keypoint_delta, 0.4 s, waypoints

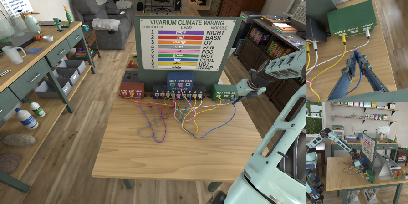R 454 573 595, -1 93 36, 100 1 1, 11. Base. Camera 669, 0 70 72, 100 0 0

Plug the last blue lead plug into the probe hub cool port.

R505527544515500502494499501
